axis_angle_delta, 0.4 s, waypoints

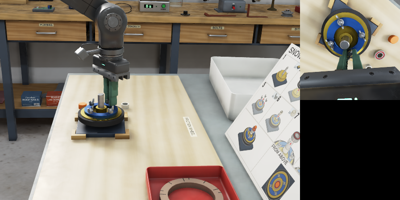R 556 27 82, 0 0 -100, -59 81 0, 11. Base. Camera 581 -1016 500, 7 93 -37, 100 -7 4

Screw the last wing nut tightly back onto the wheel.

position: 0.0 0.0 -0.2; rotation: 0.00 0.00 -1.00 15.5; gripper: 2.6
base: 0.0 0.0 0.0
